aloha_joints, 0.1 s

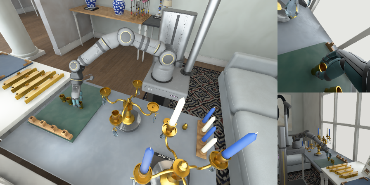R joints 71 62 20 65 26 48 -94, 418 -407 45, 0 0 -100, 97 26 0, 24, tips 13 21 104, 20 57 105, 6 58 105. Torso joints 526. Base. Camera 791 60 656, -69 -20 -70, -34 94 7
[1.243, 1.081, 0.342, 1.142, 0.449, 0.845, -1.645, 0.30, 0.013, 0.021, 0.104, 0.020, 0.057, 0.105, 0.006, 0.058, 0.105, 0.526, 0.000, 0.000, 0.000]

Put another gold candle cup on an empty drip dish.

[1.242, 1.038, 0.344, 1.162, 0.447, 0.866, -1.629, 0.11, 0.013, 0.028, 0.103, 0.020, 0.054, 0.104, 0.006, 0.053, 0.104, 0.526, 0.000, 0.000, 0.000]
